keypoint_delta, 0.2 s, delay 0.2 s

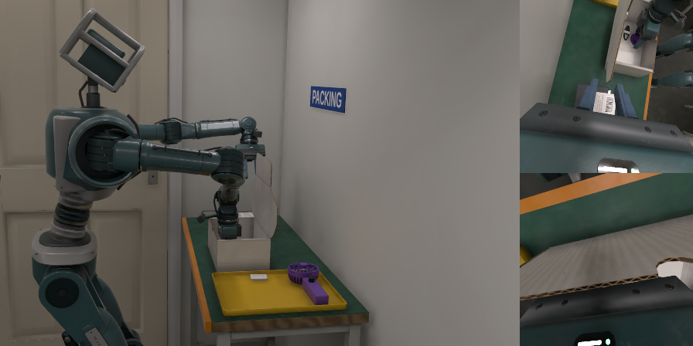R -90 579 1653, 0 100 0, -20 0 98, 75. L -19 355 1954, 10 82 -56, -98 -1 -20, 30. Base. Camera 594, 1 17 98, 100 -3 0

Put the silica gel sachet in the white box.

R500475502499499500501499501 L500500500 B500500500
